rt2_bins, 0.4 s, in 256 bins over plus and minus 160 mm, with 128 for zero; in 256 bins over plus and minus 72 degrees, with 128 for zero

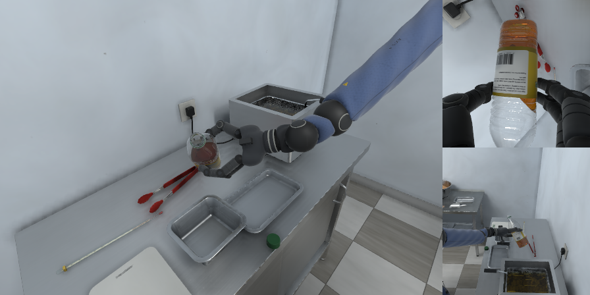R 945 32 186, 83 48 -30, -53 50 -68, 71, tips 0 -48 176, 15 45 178, -15 46 178. Camera 503 351 551, 64 -54 -54, -68 -73 -8

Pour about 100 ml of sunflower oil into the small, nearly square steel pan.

0 128 128 128 128 128 128 160 128 128 128 128 128 128 128 128 128
